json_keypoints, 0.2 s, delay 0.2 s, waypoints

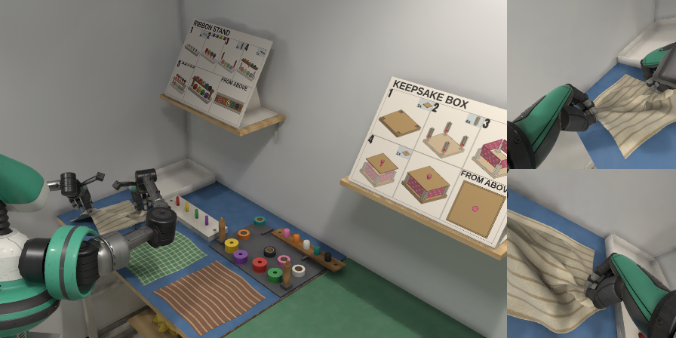R 734 -185 15, -1 1 -100, 88 47 0, 0, tips 15 36 122, 19 48 124, 6 47 125, -12 47 122, -28 49 109. L 629 -38 80, 18 -17 -97, -90 -42 -10, 0, tips 15 -44 124, 21 -58 125, 4 -56 125, -13 -52 122, -27 -54 109. Base. Camera -1042 -759 1165, 88 7 -47, 8 -100 1
{"right": {"points": [735.4, -186.3, 135.2, 725.7, -189.4, 15.2, 743.3, -179.9, 15.2], "thumb": [15.2, 35.5, 122.3], "index": [19.3, 47.7, 124.1], "middle": [5.9, 46.8, 125.0], "ring": [-12.4, 47.3, 121.7], "little": [-28.0, 48.9, 109.0]}, "left": {"points": [606.8, -18.4, 196.4, 619.5, -42.6, 79.2, 637.5, -34.1, 81.1], "thumb": [14.6, -43.6, 124.1], "index": [20.7, -57.9, 124.5], "middle": [4.4, -55.7, 125.0], "ring": [-12.6, -52.2, 121.6], "little": [-27.3, -54.1, 109.4]}, "base": [0.0, 0.0, 0.000]}

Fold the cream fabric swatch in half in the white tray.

{"right": {"points": [735.9, -186.1, 133.2, 725.7, -189.4, 13.2, 743.3, -179.9, 13.1], "thumb": [19.2, 64.5, 110.3], "index": [18.5, 30.5, 116.3], "middle": [5.1, 38.0, 120.1], "ring": [-12.4, 47.2, 121.7], "little": [-27.9, 48.8, 109.0]}, "left": {"points": [608.2, -17.9, 196.2, 620.7, -42.1, 78.9, 639.1, -33.4, 80.9], "thumb": [19.6, -75.3, 106.8], "index": [20.0, -42.1, 117.8], "middle": [4.4, -47.0, 121.0], "ring": [-12.6, -52.1, 121.6], "little": [-27.2, -54.0, 109.4]}, "base": [-0.1, 0.0, 0.000]}
